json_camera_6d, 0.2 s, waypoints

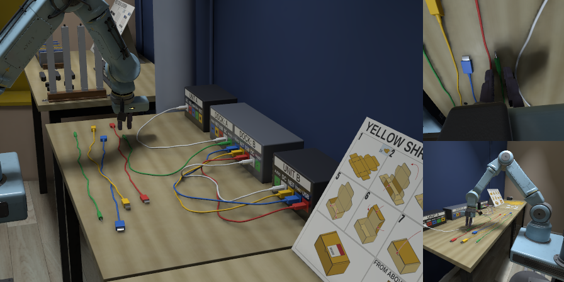R -271 -47 1893, -9 84 54, 94 -11 32, 17. Base. Camera 608, 0 -95 -32
{"arm": {"position": [-0.271, -0.047, 1.893], "rotation": [-0.327, -0.536, 0.778, 0.941, -0.107, 0.322], "gripper": 0.017}, "base": [0.000, 0.000, 0.000]}

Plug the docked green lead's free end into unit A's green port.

{"arm": {"position": [-0.270, -0.027, 1.901], "rotation": [-0.335, -0.535, 0.775, 0.938, -0.109, 0.330], "gripper": 0.017}, "base": [0.000, 0.000, 0.000]}
